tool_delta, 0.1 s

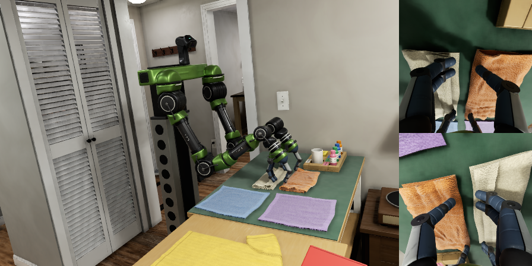R 317 580 1393, 0 100 -1, -79 1 62, 36, tips 0 -27 145, 12 26 147, -12 26 147. L 408 581 1535, 0 100 0, 83 0 -56, 36, tips 0 27 145, 12 -26 147, -12 -26 146. Base. Camera 1437, -3 22 98, 99 12 0

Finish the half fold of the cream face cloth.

R501512487500500500501t500500500i500500500m500500500 L500488487500500500499t500500500i500500500m500500500 B500500500
